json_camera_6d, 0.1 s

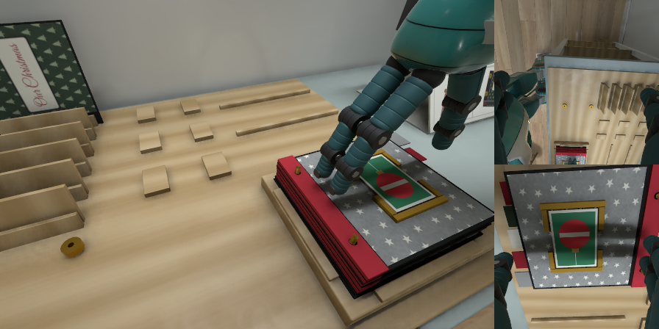R 147 -11 236, 0 74 67, -93 25 -27, 126, tips 0 -75 146, 12 74 147, -12 74 147. L -385 -53 -107, 0 74 68, -38 -63 68, 126, tips 0 75 145, 12 -74 147, -12 -74 147. Base. Head -22 42. Camera 243, 0 -74 -67
{"right": {"position": [0.147, -0.011, 0.236], "rotation": [0.371, 0.627, -0.685, -0.929, 0.250, -0.275], "gripper": 0.126, "thumb": [0.000, -0.075, 0.146], "index": [0.012, 0.074, 0.147], "middle": [-0.012, 0.074, 0.147]}, "left": {"position": [-0.385, -0.053, -0.107], "rotation": [-0.926, 0.252, -0.282, -0.378, -0.626, 0.682], "gripper": 0.126, "thumb": [0.000, 0.075, 0.145], "index": [0.012, -0.074, 0.147], "middle": [-0.012, -0.074, 0.147]}, "base": [0.000, 0.000, 0.000], "head": [-0.384, 0.734]}

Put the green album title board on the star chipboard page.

{"right": {"position": [0.147, -0.013, 0.234], "rotation": [0.371, 0.627, -0.685, -0.929, 0.250, -0.275], "gripper": 0.126, "thumb": [0.000, -0.071, 0.146], "index": [0.012, 0.070, 0.147], "middle": [-0.012, 0.070, 0.147]}, "left": {"position": [-0.385, -0.053, -0.107], "rotation": [-0.926, 0.252, -0.282, -0.378, -0.626, 0.682], "gripper": 0.126, "thumb": [0.000, 0.075, 0.145], "index": [0.012, -0.074, 0.147], "middle": [-0.012, -0.074, 0.147]}, "base": [0.000, 0.000, 0.000], "head": [-0.382, 0.733]}
